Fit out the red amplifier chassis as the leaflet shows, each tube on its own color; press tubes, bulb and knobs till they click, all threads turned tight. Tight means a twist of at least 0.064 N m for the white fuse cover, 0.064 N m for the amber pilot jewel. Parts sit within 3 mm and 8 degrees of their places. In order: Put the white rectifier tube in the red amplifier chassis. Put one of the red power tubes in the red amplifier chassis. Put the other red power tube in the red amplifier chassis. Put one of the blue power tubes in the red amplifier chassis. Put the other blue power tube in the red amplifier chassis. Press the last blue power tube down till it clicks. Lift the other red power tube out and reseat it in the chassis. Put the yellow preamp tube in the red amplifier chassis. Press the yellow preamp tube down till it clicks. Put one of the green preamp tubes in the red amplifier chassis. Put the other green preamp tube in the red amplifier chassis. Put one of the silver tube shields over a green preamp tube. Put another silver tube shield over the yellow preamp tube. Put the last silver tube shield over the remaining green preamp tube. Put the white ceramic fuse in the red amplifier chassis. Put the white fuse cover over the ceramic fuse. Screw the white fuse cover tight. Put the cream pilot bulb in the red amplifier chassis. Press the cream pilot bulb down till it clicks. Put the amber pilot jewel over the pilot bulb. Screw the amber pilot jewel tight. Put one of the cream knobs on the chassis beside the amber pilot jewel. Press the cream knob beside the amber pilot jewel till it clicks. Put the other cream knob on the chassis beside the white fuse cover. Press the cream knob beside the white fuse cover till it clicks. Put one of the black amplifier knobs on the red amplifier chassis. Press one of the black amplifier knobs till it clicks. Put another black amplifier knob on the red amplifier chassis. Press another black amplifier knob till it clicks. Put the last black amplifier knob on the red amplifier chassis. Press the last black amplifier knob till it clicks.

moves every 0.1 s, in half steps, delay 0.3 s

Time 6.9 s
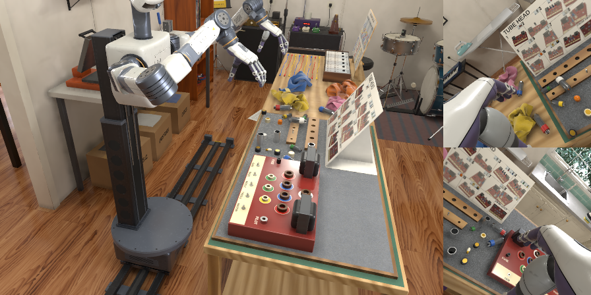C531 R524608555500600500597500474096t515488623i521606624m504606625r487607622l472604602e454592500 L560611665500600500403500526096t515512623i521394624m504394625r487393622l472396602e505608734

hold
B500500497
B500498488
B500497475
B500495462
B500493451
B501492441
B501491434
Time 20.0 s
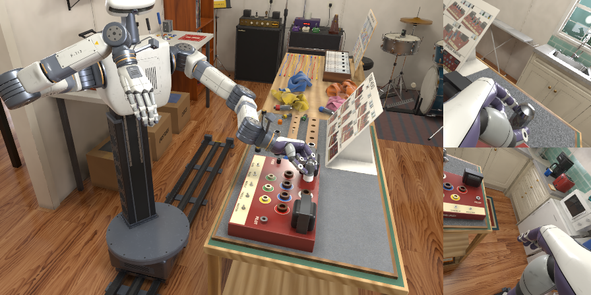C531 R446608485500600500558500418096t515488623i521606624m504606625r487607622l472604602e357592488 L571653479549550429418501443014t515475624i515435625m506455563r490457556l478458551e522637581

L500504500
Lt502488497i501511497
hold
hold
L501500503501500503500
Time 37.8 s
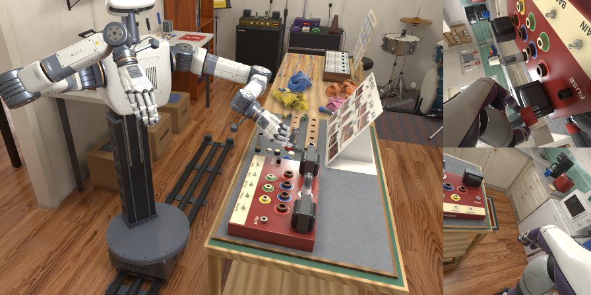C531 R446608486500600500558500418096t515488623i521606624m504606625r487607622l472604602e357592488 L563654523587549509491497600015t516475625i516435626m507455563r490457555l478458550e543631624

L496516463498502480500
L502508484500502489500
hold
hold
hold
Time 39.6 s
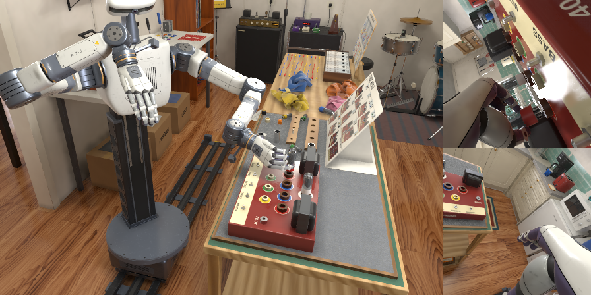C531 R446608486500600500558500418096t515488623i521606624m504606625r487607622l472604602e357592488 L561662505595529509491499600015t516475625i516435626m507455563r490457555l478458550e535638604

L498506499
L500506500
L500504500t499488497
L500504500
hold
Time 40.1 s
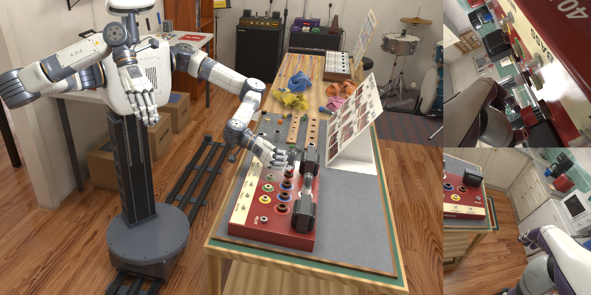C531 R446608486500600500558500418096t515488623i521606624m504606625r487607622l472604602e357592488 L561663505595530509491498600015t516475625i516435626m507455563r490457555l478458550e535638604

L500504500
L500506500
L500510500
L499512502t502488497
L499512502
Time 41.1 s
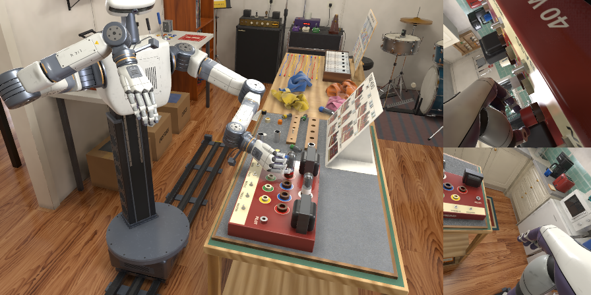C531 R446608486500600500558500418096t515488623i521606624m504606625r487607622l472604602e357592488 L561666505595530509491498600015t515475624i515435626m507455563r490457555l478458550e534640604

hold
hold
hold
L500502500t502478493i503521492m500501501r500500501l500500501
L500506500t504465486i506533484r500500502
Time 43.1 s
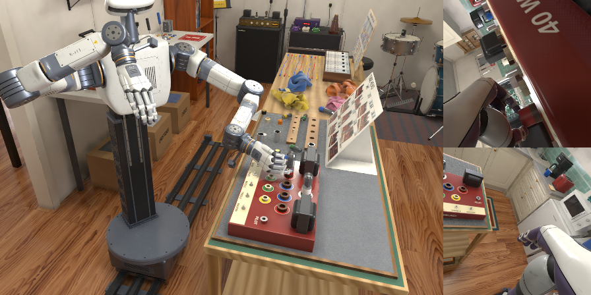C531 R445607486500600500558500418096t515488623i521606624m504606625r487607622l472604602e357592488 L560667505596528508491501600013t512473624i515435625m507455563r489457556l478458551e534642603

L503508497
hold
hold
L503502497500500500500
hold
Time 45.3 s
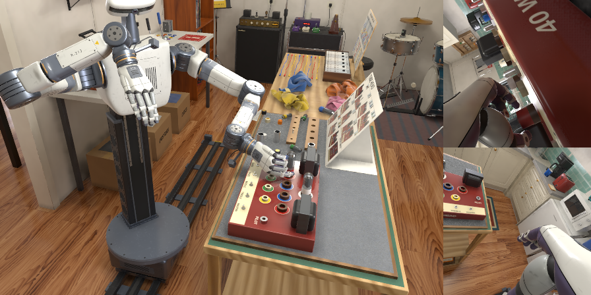C531 R446608486500600500558500418096t515488623i521606624m504606625r487607622l472604602e357592488 L561668505595530509491498600025t515481624i515425625m506456573r490460564l479461559e534641604

hold
L500498500
L500478500
L500450500
L500420500
L500402500499500502500
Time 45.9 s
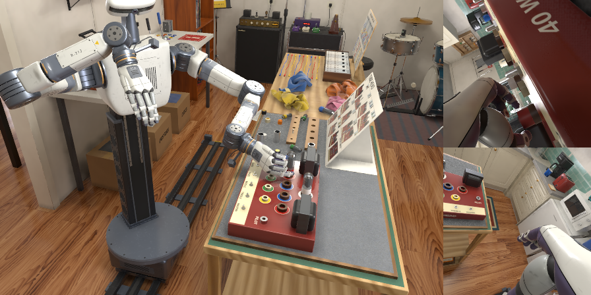C531 R446608486500600500558500418096t515488623i521606624m504606625r487607622l472604602e357592488 L560668505595530509491498600025t515481624i515425625m506456574r490460566l478461560e534641604

L506414506493494508500e513462500
L512440513486488516500
L519468519480484520500
L524480521477482524500
L525488524476480525500
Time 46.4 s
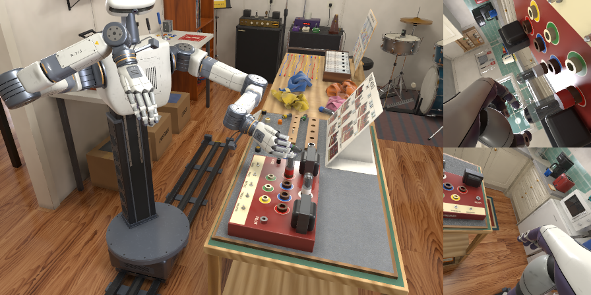C531 R446608486500600500558500418096t515488623i521606624m504606625r487607622l472604602e357592488 L561648506594533510489501599025t515481624i515425625m506456574r490460566l478461560e536634604

L525490524476480525500
L524494523474482525500
L525496526474482525500
L525498526477480524500
L527500526477480524500
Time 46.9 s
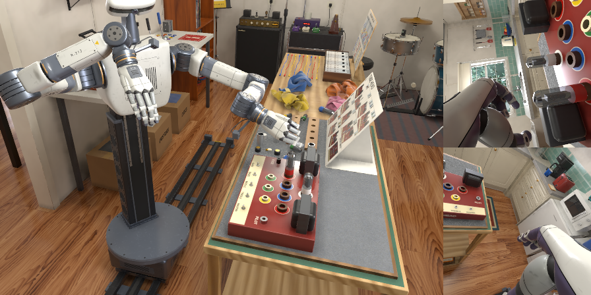C531 R446608486500600500558500418096t515488623i521606624m504606625r487607622l472604602e357592488 L566645511582555515472516595025t515481624i515425625m506456574r490460566l478461560e538633606

L525502526476482525500e505502521
L527504526476482525500e506500524
L527506526476482525500
L527510526476480525500
L527510526476480525500
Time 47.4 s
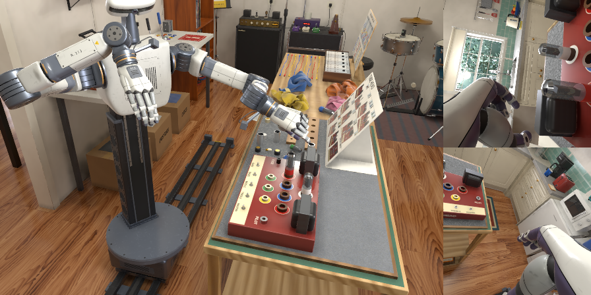C531 R446608486500600500558500418096t515488623i521606624m504606625r487607622l472604602e357592488 L572645518566574513452527584025t515481624i515425625m506456574r490460566l478461560e539635611

L527512526477482524500
L526518528477482524500
L526520528474482525500
L526524528476482525500
L526526528476480525500
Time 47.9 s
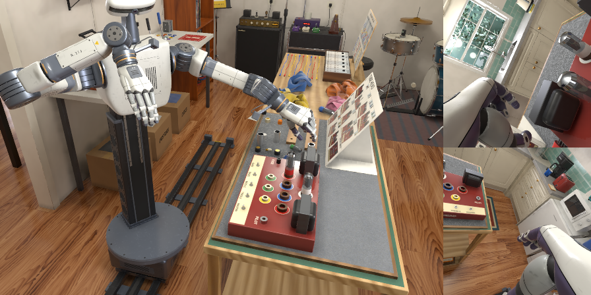C531 R446608486500600500558500418096t515488623i521606624m504606625r487607622l472604602e357592488 L578649524546589506433530568025t515481624i515425625m506456574r490460566l478461560e540637617

L526532528476480525500
L526538528476482525500
L526546528477482524500
L524554528477482524500e495518537
L523562525477482522500e494520536
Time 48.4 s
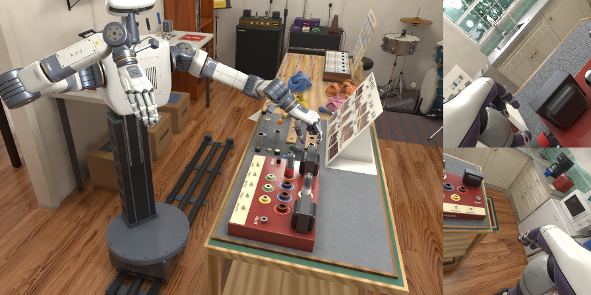C531 R446608486500600500558500418096t515488623i521606624m504606625r487607622l472604602e357592488 L585657532523597490416525547025t515481624i515425625m506456574r490460566l478461560e539642627

L522566523480484520500e492520533
L515564518483488517500e489524524
L512554515487490512500e491520520
L506532508
L503512503
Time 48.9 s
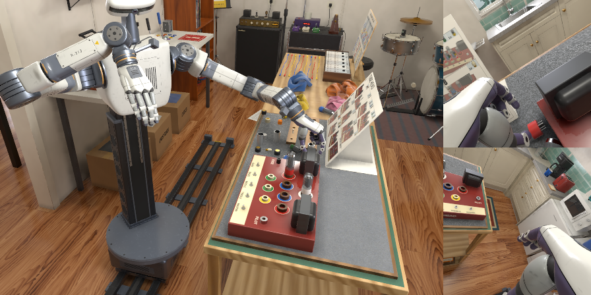C531 R446608486500600500558500418096t515488623i521606624m504606625r487607622l472604602e357592488 L589672537508596474406516531025t515481624i515425625m506456574r490460566l478461560e537648635

L500500500500500500500
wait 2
L501516498500498500500
L499532497502496501500
L498540499
L500534500
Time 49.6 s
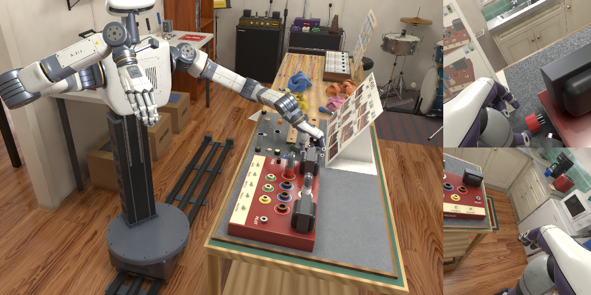C531 R446608486500600500558500418096t515488623i521606624m504606625r487607622l472604602e357592488 L590676538506596472405514528025t515481624i515425625m506456574r490460566l478461560e537649637

L500522500
hold
L500500500
hold
hold
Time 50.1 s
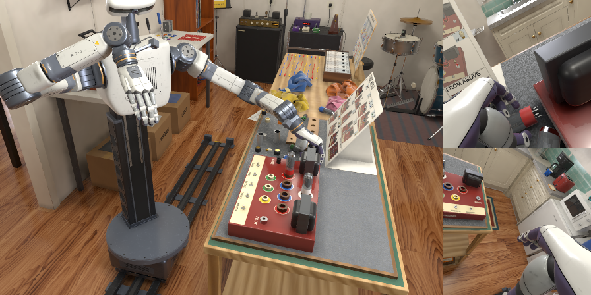C531 R446608486500600500558500418096t515488623i521606624m504606625r487607622l472604602e357592488 L590683538506596473404513527025t515481624i515425625m506456574r490460566l478461560e535652636

Lt500495500i500504500
hold
L499500502i500504500
Lt500497500i500504500
Lt500497500i500504500
Lt500497500i500504500
Lt500496500i500504500
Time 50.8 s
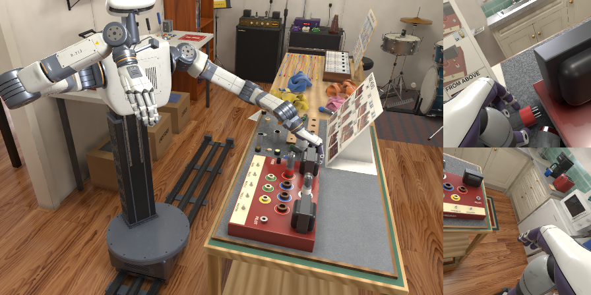C531 R446608486500600500558500418096t515488623i521606624m504606625r487607622l472604602e357592488 L590684538506596472405513527019t515477624i515429625m506456574r490460566l478461560e535652636

Lt500499500i500502500
Lt500495499i501506499m500500499r500499499l500500499
Lt500491497i501510497m500500497r500500497l501500497
Lt500490497i501511497r500500497
Lt501489497i501511497m500500497r500500497l501499497
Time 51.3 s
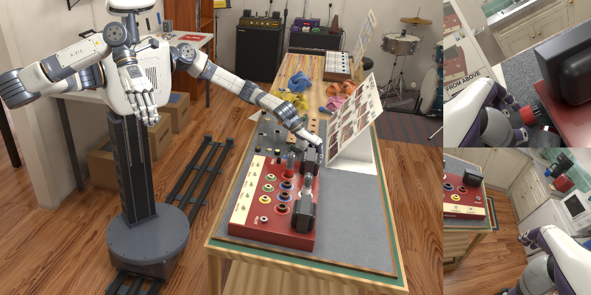C531 R446608486500600500558500418096t515488623i521606624m504606625r487607622l472604602e357592488 L590683538506596472405513527015t515474624i515432626m506456574r490460566l478461560e535652636

Lm500500497r500500497
Lm500500497r500500497l500500498
Lt501489498m500500497r500500497l500500498
hold
Lm500500497r500499497l500499498
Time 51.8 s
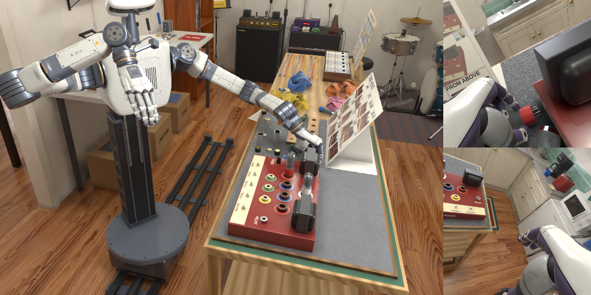C531 R446608486500600500558500418096t515488623i521606624m504606625r487607622l472604602e357592488 L590684538506596472405513527014t515473624i515433625m506456570r490460561l479460556e535652636

hold
Lm500500497l500499498
hold
Lm500499498r500499499l500499499
L500496500
L500474500
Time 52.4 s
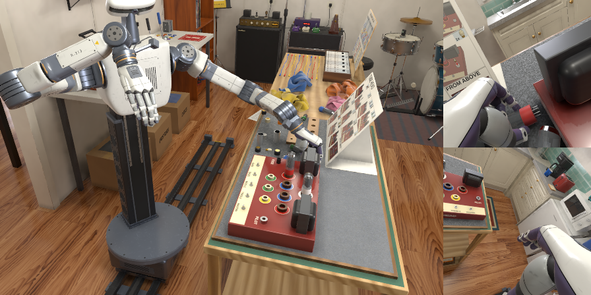C531 R446608486500600500558500418096t515488623i521606624m504606625r487607622l472604602e357592488 L590684538506596472405513527014t515473624i515433625m506456564r490459557l478459552e535652636

L502444501r499498499
L502414501
L499394497501500498500
L493386489505506493500
L490384481509512486500e519454471
L482392468514518479500e517454459
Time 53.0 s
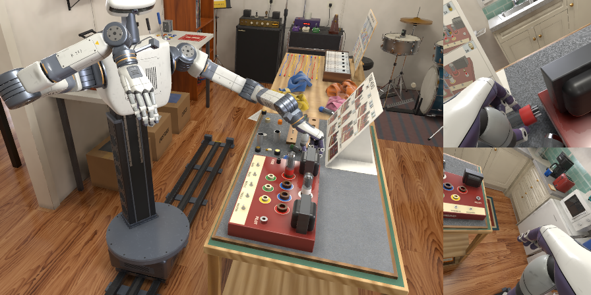C531 R446608486500600500558500418096t515488623i521606624m504606625r487607622l472604602e357592488 L590674538506596472405513526014t515473624i515433625m506455562r490457556l478458551e537649635

L477400458518520474500e511458451
L469414449518522473500e506464443
L468428446518522473500e503466444
L467442444518522473500
L468450442518522473500
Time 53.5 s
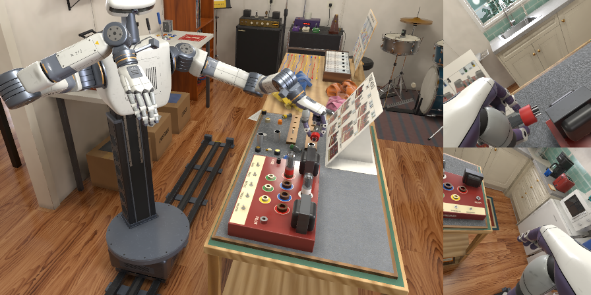C531 R446608486500600500558500418096t515488623i521606624m504606625r487607622l472604602e357592488 L587644531518596481412525540014t515473624i515433625m506455562r490457555l478458551e541637624

L466458441518522473500
L464464440518522473500
L464472440518522473500
L465478439519524471500
L465482439519524471500
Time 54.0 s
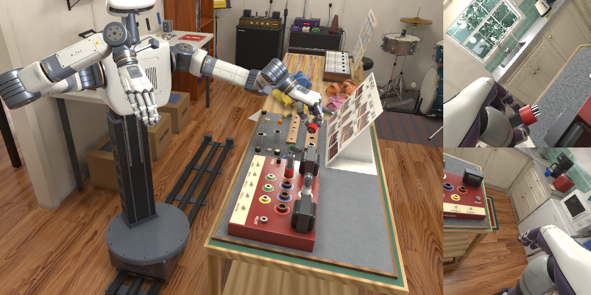C531 R446608486500600500558500418096t515488623i521606624m504606625r487607622l472604602e357592488 L580631519536593490427535559014t515473624i515433625m506455562r490457555l478458551e540631613

L465486439518524473500
L464492440518522473500
L464494440518522473500e486482463
L464500440518522473500
L464502440516524472500
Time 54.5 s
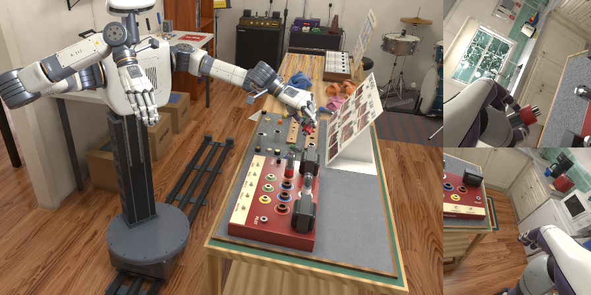C531 R446608486500600500558500418096t515488623i521606624m504606625r487607622l472604602e357592488 L572625504557582496450539578014t515473624i515433625m506455562r490457555l478458551e537627601

L466510441518524473500
L466512441518522473500
L466518441518522473500
L465522443518522473500
L468528446518524473500
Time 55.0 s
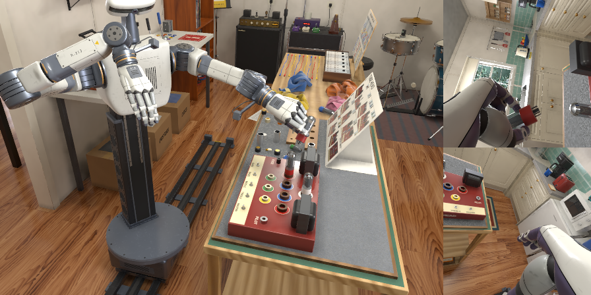C531 R446608486500600500558500418096t515488623i521606624m504606625r487607622l472604602e357592488 L563625488574567495476534591014t515473624i515433625m506455562r490457555l478458551e533624592

L468532446518524473500
L469542449518524473500
L469548449518522473500e478504473
L473562452518522473500
L473570456516522472500
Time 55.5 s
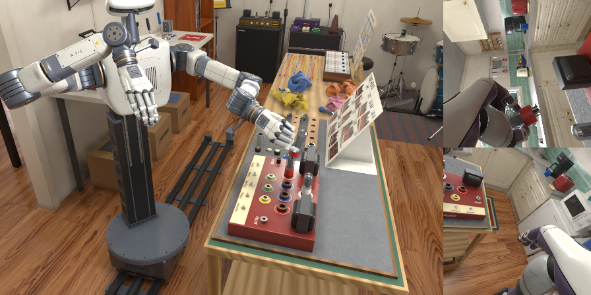C531 R446608486500600500558500418096t515488623i521606624m504606625r487607622l472604602e357592488 L555630474587549488501521598014t515473624i515433625m506455562r490457555l478458551e527624583

L481582470514520478500
L488584481510516482500
L494574492
L497554497
L500526500500500500500
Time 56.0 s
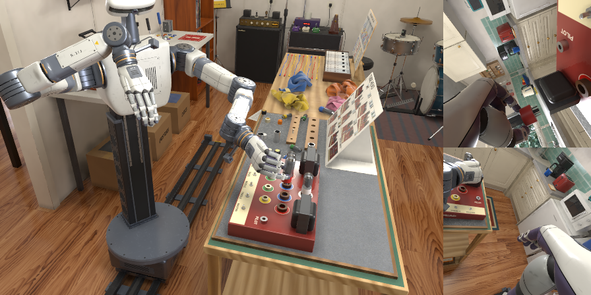C531 R446608485500600500558500418096t515488623i521606624m504606625r487607622l472604602e357592488 L549645462593530478522503597014t515473624i515433625m506455562r490457555l478458551e521629578

L500510500
L500500500
hold
hold
L502512501502500501500
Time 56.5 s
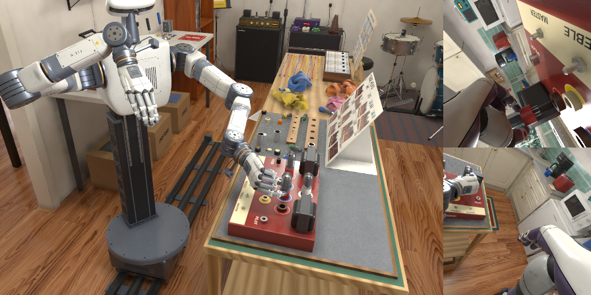C531 R446608486500600500558500418096t515488623i521606624m504606625r487607622l472604602e357592488 L548657461593527475526500597014t515473624i515433625m506455562r490457555l478458551e519634577

L502524501503500503500
L500528500
L500522500501500503500
L499514502501500503500e500498500
hold
hold
